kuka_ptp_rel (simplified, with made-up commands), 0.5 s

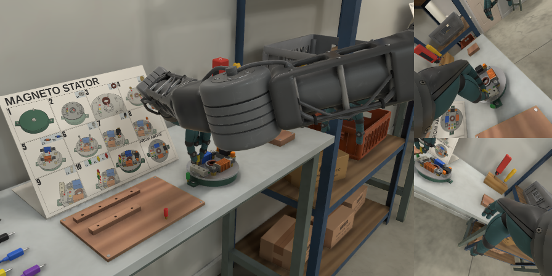R joints 82 30 -107 131 35 -89 107, 384 -31 109, 0 0 -100, 100 0 0, 86, tips 15 -4 125, 24 97 125, 6 98 125, -10 40 66. L joints 63 55 -74 74 113 -66 -75, 569 310 77, 0 0 -100, -13 99 0, 0, tips 15 -36 125, 16 -58 126, 6 -44 71, -10 -40 63. Torso joints 406. Base. Camera -139 861 529, 70 -58 -41, -63 -77 1

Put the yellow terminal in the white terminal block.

R: PTP_REL {A1 -0.11, A2 0.07, A3 -0.19, A4 -0.08, A5 -0.25, A6 0.14, A7 0.01}
R: GRIP(86.2)
L: PTP_REL {A1 0.58, A2 -0.62, A3 -1.56, A4 -0.48, A5 0.59, A6 1.00, A7 -0.24}
SET_torso({t1 1.7})
